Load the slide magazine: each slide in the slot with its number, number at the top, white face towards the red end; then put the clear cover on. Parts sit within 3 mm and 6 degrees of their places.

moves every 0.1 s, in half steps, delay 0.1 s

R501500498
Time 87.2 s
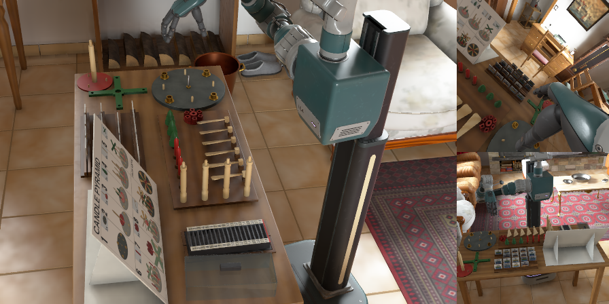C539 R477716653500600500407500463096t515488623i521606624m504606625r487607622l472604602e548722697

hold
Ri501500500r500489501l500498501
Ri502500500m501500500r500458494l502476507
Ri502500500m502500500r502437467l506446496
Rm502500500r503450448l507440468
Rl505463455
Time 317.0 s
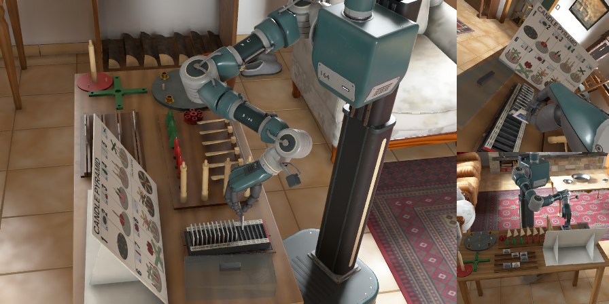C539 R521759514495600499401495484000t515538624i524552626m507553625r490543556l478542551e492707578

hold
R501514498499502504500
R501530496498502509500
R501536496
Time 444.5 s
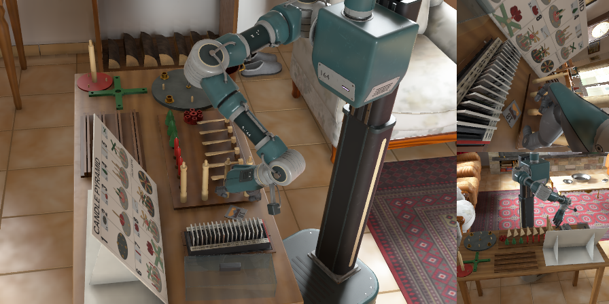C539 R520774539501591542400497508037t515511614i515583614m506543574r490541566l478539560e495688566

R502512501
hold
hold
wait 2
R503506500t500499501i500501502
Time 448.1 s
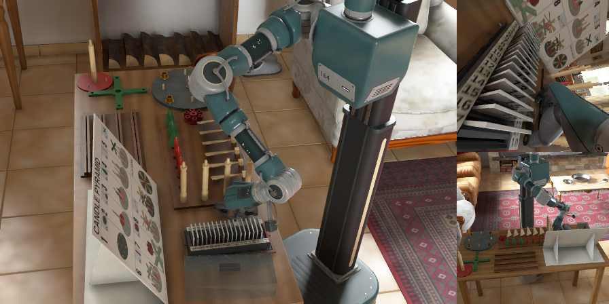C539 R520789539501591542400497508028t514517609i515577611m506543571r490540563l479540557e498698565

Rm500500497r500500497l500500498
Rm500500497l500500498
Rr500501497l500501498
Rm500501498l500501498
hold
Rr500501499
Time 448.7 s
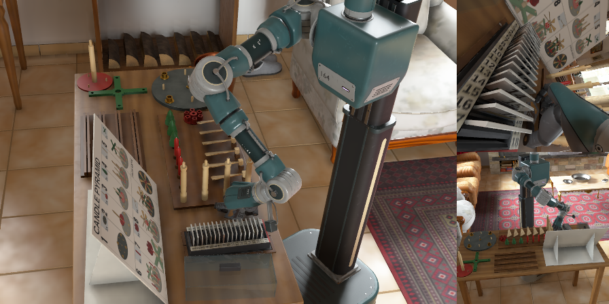C539 R521789539501591542400497508029t514517609i516577611m506544565r490541558l478541553e498698565

R502504501
hold
Rt502502500
Rm500500499
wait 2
R502498501
R502492501
R502484501
R503480500i500499499e498484499
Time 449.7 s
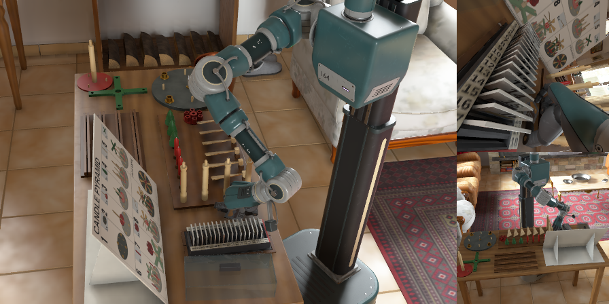C539 R520789539501591542400497507028t515518608i516577611m506544564r490542558l478541553e498698565

R503480500e498484499
R503480500t500497498i500502497m500499510r500498508l501498507e496482499
R503482500t500500498i500499498
R503482500
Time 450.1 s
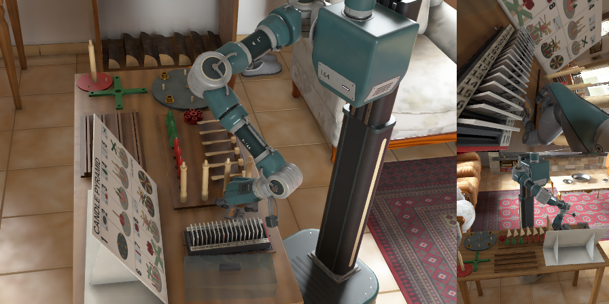C539 R521785540501591542400497507026t516519608i516576609m506544567r490541560l479540554e497695565

R502486501t501505500i501495500
R502490501t501504500i501495500
Ri501495500
Rt500502500i500495500
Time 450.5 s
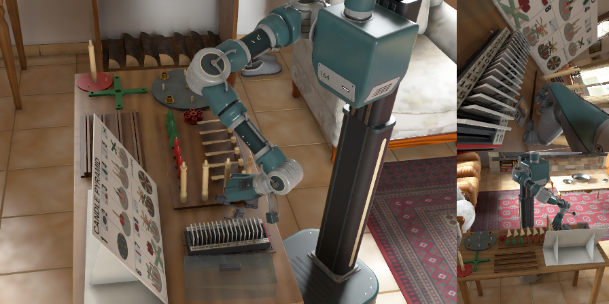C539 R521782540501591542400497507021t517521607i517572608m506543574r490540566l479539559e496693565

Ri500495500
Rt500503500i500495500
Rt501503500i501495500
Rt501504500i501495500
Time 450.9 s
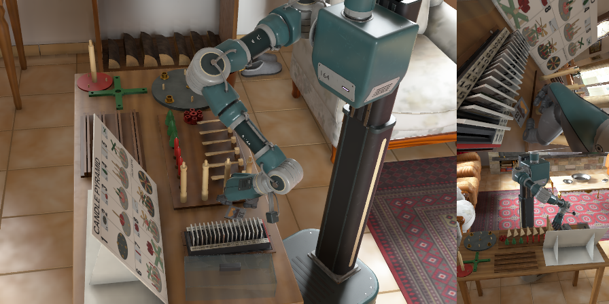C539 R521781540501591542400497507016t517524607i517566608m506543574r490540566l479539559e496693565

Rt501504500i501495500
Rt500504500i500495500
Rt500503500i500495500
Rt500503500i500495500
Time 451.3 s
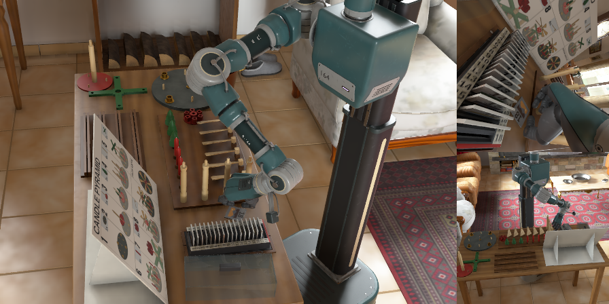C539 R521782540501591542400497507008t518529607i518560608m506543574r490540566l479539559e496693565

Rt500504500i501494500
Rt500504499i501494499
Rt500504499i501495499
Rt500504500
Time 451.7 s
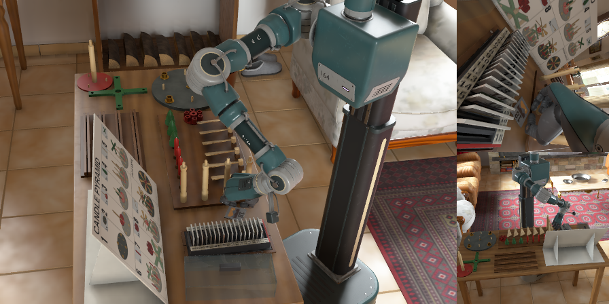C539 R521782540501591542400497507000t517533607i519554608m506543574r490540566l479539559e496693565

Rt500499500i499508500
Rt500492501i498514500
Rt499487500i497518500
R502502501500502500500t499484500i498518500
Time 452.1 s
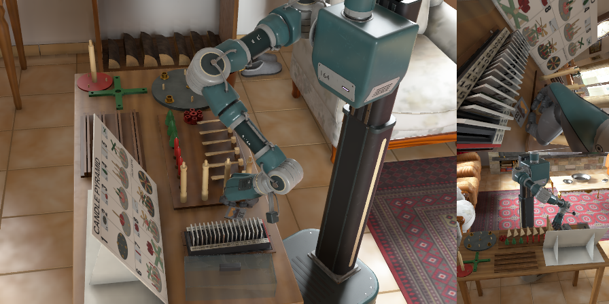C539 R521782540501591542400497507003t517533607i519559608m506543574r490540566l479539559e496693565

R502504501499504502500t498484505i498517506
R502506501499506502500t498488506i498512507
R503508500499506502500
R503510500499508502500t499497502
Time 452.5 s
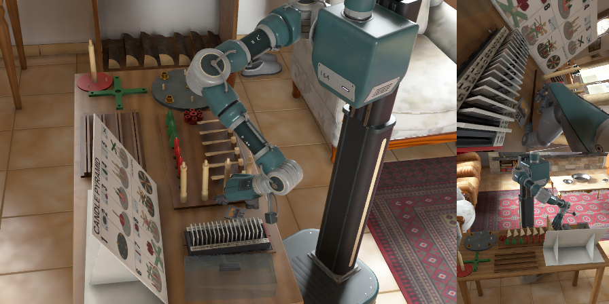C539 R520782540501591542401497510033t516514611i515581613m506543574r490540566l479539559e496693566

R502510501500510503500
R500510500500510503500
R502510501499510502500
R502508501499508502500
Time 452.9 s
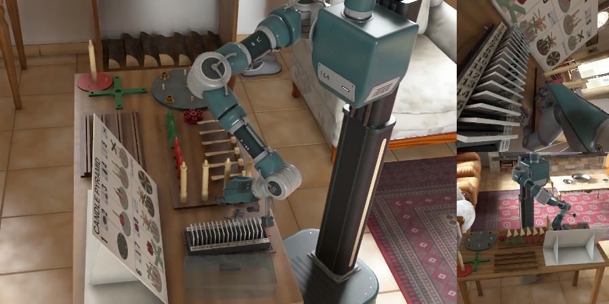C539 R520785540503591541401495516037t515511613i515583615m506543574r490540566l479539559e497696565

R502506501499506502500
R502504501500504500500t500499500
hold
R500502500500502500500
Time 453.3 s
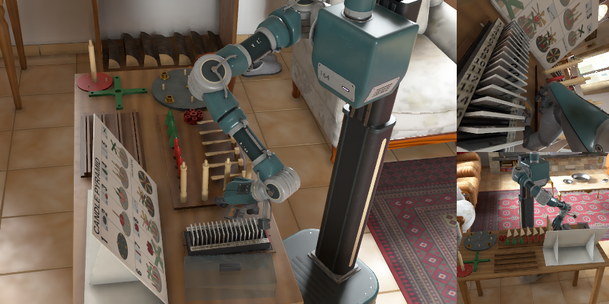C539 R521786540504591541402495521037t515511613i515583615m506543574r490540566l479539559e497697566

R501500498
hold
hold
R503500500
R502504501
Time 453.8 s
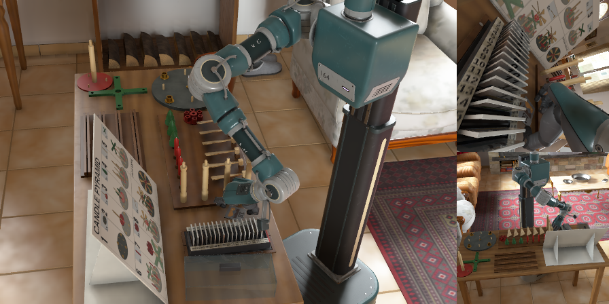C539 R520786540505591541403495522038t515511613i515583615m506543574r490540566l479539559e497698566

R502510501
R502512501
R503512500
R502512501t501500501
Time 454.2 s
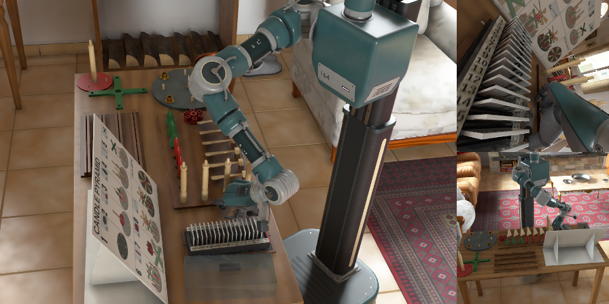C539 R520788540505591541403495522037t514511612i515583615m506543574r490540566l479539559e498699566

hold
R502510504t503499502
Rt504499502
Rt505498502
Rt506498502
hold
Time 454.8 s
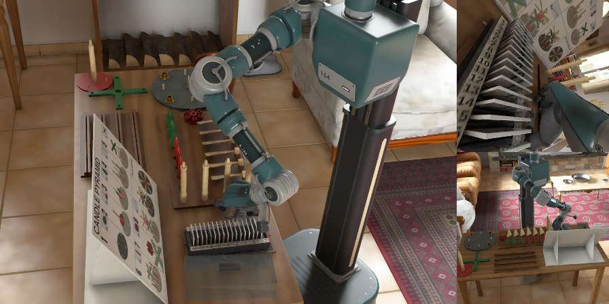C539 R521788539506591540403496522036t512512612i515583615m506543574r490540566l479539559e498699566

Rt506498502
Rt505502498i501498496
R502512504502500504500t503502500i500498500
Rt503505499i501495499m500500497r500501498l500500498
R499510504t502505500r500500497l500500497
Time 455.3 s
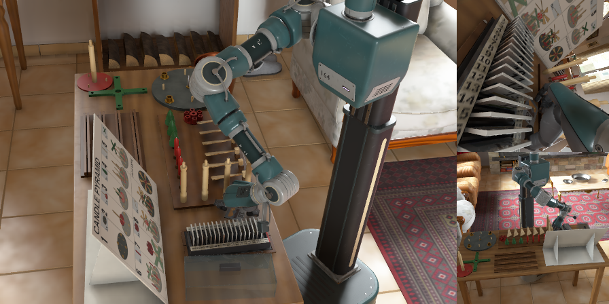C539 R521788539505591540402496522034t513513611i515581613m506543574r490540566l479539559e498699566

R498512506m500500497r500500497
Rm500500497r500500497l501500497
Rt503503500m500500497r500500497
R501510506i500499499m500500497r500500497l501501498
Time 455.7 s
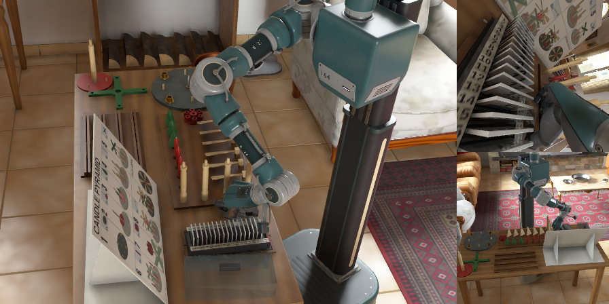C539 R521789540505591541403495522030t512515609i516577612m506544570r490540562l479539556e498699566

Rm500500497l500501498
Rt504503500i500499499m500500497r500501498
hold
R500508503i500499499m500501498l500501499
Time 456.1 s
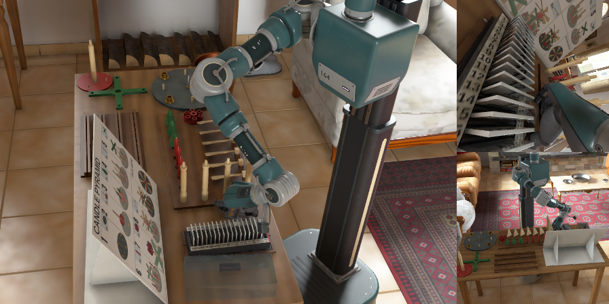C539 R521789540504591541403495522028t512517608i516577611m506544566r490541559l479540553e498700566

Rt503502500r499501499
hold
Ri500499499r500501499
Rt504504499i501498497
hold
R500506503
Rt503505499i500495498
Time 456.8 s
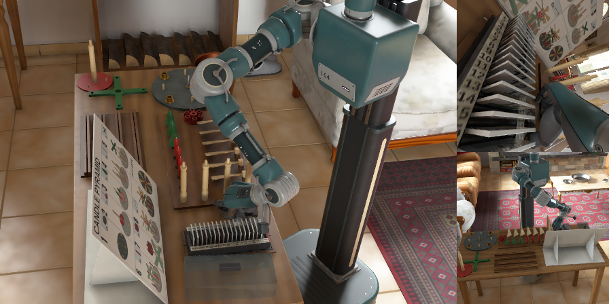C539 R521790540504591541403495522028t513518606i516577608m506545564r490542558l479541552e498700566

hold
hold
R499500502t503504500i501494499
R499494502
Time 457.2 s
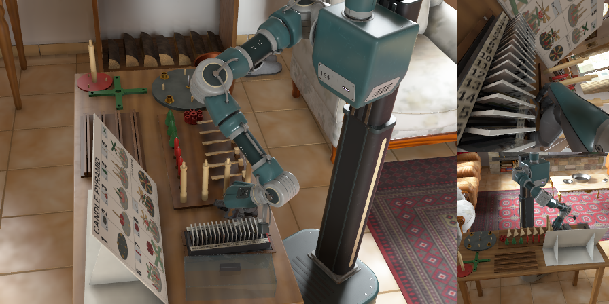C539 R521790540504591541402495522028t513519606i516578608m506545564r490542558l479541552e498700566

R500488500
R503482500
R504480501
R503480503t501503499i500498499
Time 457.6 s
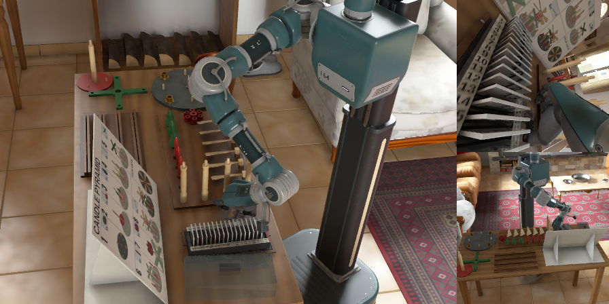C539 R520788540504591541403495522022t516521606i517573607m506545564r490542558l479541552e497699566

R503482500t501498500i500499501m500499510r500498509l500498507e497484497
R501484498t501500500i500496501
R503488500t500503501
Ri500495500
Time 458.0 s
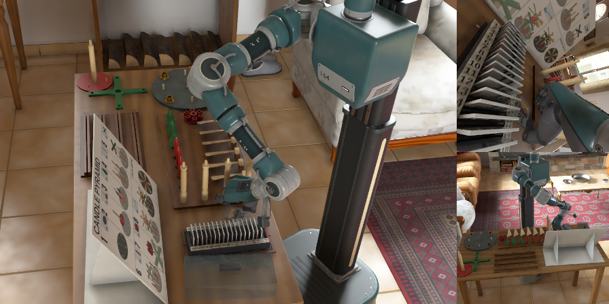C539 R520784540504591541403494522020t517522606i517570608m506543572r490540564l479539558e497696566

Rt500504500i500495500
Rt501503500i501495500
Ri501495500
Rt500502500i500495500
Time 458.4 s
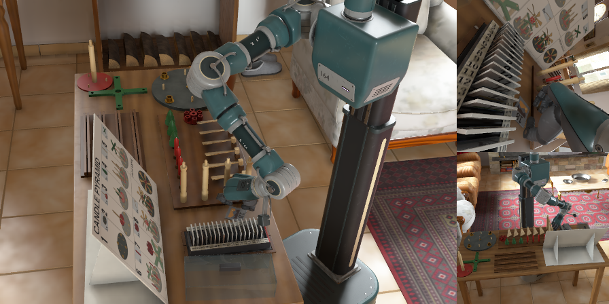C539 R520783540504591541403495522012t517527607i518564608m506543574r490540566l478539559e496695566

Rt500503500i500495500
Rt500504500i501495500
Rt500504500i501495500
Rt500504500i501495500
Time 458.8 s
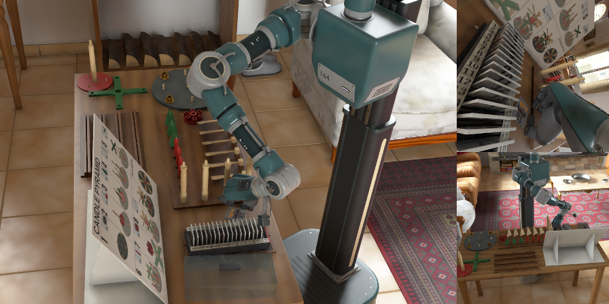C539 R520783540504591541403495522006t517530607i518559608m506543574r490540566l478539559e496695566

Rt500504500i500495500
Rt500504500i500495500
Rt500502500i500499500
Rt500495500i499511500
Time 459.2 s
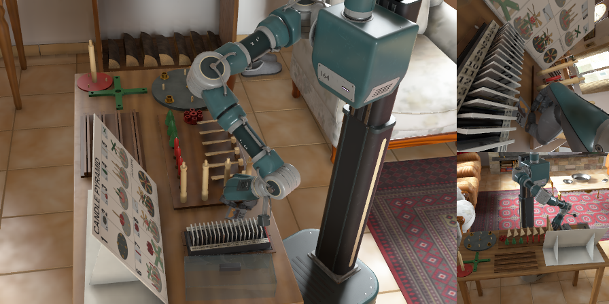C539 R520783540504591541403495522000t518535607i519553608m506544574r490540566l478539559e496696566

Rt500489500i498517499
Rt499485500i498520499
Rt498483503i497518502
Rt497487506i498514507
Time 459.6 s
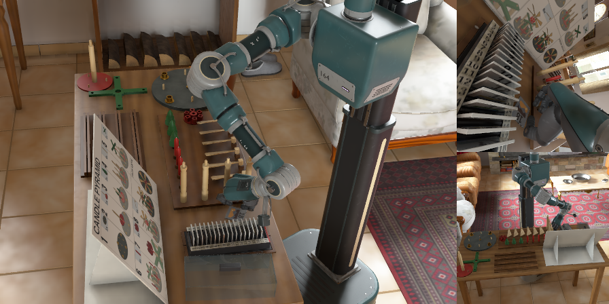C539 R520783540504591541403495522015t517526607i517568608m506544574r490540566l478539559e496696566

Rt497491505
Rt498495503i499503503
hold
Rt501499500
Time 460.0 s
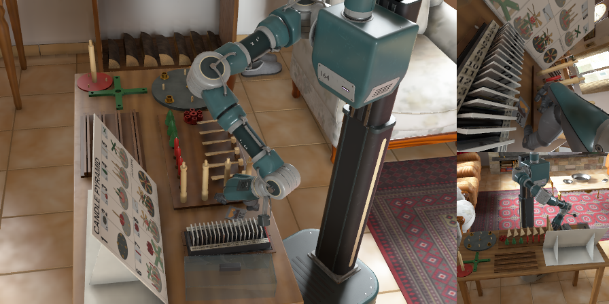C539 R520783540504591541403495522037t514511613i515582614m506544574r490540566l478539559e496696566

hold
R503502500
hold
R503504497500498500500
R503504497
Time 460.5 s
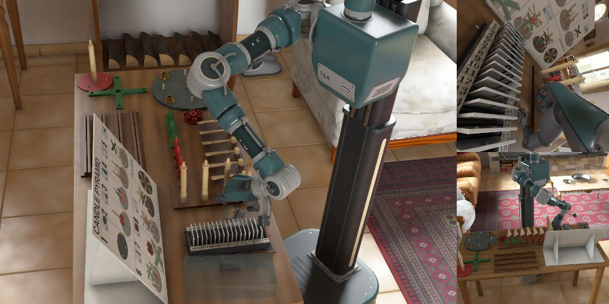C539 R520783540504591541403495522037t515511613i515582614m506544574r490540566l478539559e497696566

R503504497
R501504498500498500500
R501506498
R503506497
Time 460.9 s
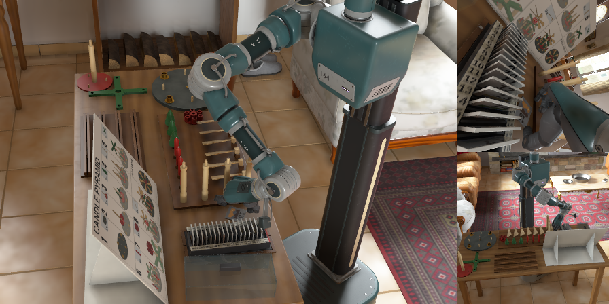C539 R520785540504591541402495520037t515511613i515582614m506544574r490540566l478539559e497696565

R503504497
R501502498500498500500
R501502498
R501502498
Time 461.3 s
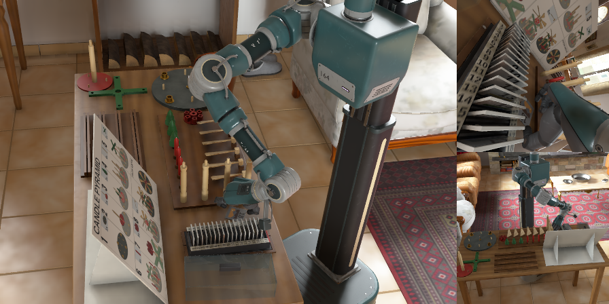C539 R521786539503591541402495519037t515511613i515582614m506544574r490540566l478539559e498697565

R503504500
R502506501
R502508501
R503508500
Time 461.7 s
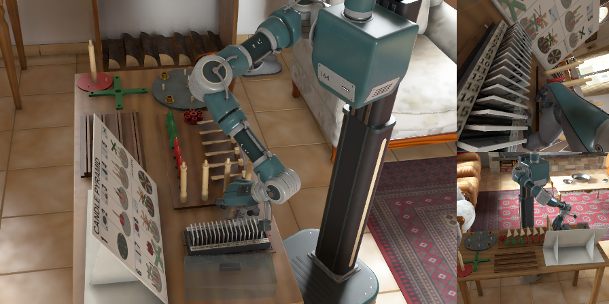C539 R521787539503591541402495519037t515511613i515582614m506544574r490540566l478539559e498698565

R503508500
hold
R502504501
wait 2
R502504501t502503496i501497495
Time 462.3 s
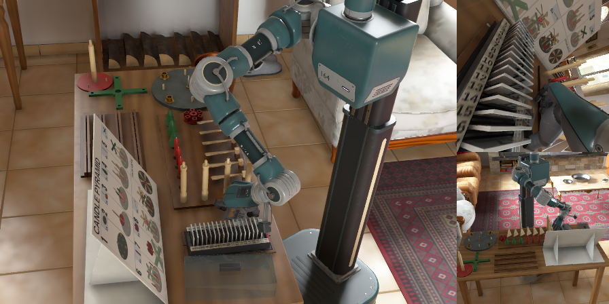C539 R521788539504591541402495519037t514511612i515582614m506544574r490540566l478539559e498698565

R502506501t501503500i501498500m500500499r500500499e501514506
R502506501t501503500i501498500m500500497r500500497l501500498e498522512
R502504501t500503500i500498500l501500497e498522512
R500506503t501502499m500500497r500500497
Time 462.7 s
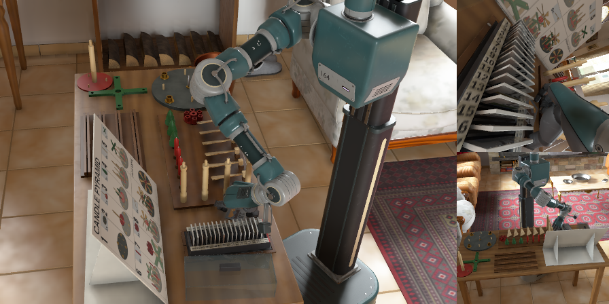C539 R521788539504591541402495519033t514514610i516580613m506544572r490540564l479539558e498701566

R500508503m500500497r500501498l500501498
Rr500501498
Rt502499500i500502498m500500504r500500502l500500502
R500504503500500503500r500499503l500499503
